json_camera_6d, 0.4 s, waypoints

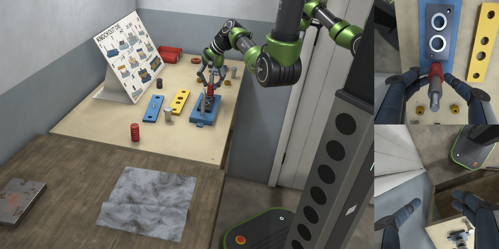R 512 -359 1468, -4 83 56, -50 47 -73, 60, tips 0 -39 145, 12 38 146, -12 38 146. L 98 -167 1306, -4 84 54, -96 -18 22, 25, tips 0 22 145, 12 -21 146, -12 -20 146. Base. Camera 671, 4 -83 -56
{"right": {"position": [0.512, -0.359, 1.468], "rotation": [0.867, 0.309, -0.392, -0.497, 0.467, -0.732], "gripper": 0.060, "thumb": [0.000, -0.039, 0.145], "index": [0.012, 0.038, 0.146], "middle": [-0.012, 0.038, 0.146]}, "left": {"position": [0.098, -0.167, 1.306], "rotation": [-0.278, 0.511, -0.814, -0.960, -0.179, 0.215], "gripper": 0.025, "thumb": [0.000, 0.022, 0.145], "index": [0.012, -0.021, 0.146], "middle": [-0.012, -0.020, 0.146]}, "base": [0.000, 0.000, 0.000]}

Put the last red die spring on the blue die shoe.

{"right": {"position": [0.512, -0.359, 1.468], "rotation": [0.867, 0.308, -0.392, -0.497, 0.468, -0.731], "gripper": 0.060, "thumb": [0.000, -0.040, 0.145], "index": [0.012, 0.037, 0.146], "middle": [-0.012, 0.037, 0.146]}, "left": {"position": [0.089, -0.214, 1.261], "rotation": [-0.257, 0.514, -0.818, -0.966, -0.167, 0.198], "gripper": 0.047, "thumb": [0.000, 0.033, 0.145], "index": [0.012, -0.032, 0.146], "middle": [-0.012, -0.032, 0.146]}, "base": [0.000, 0.000, 0.000]}
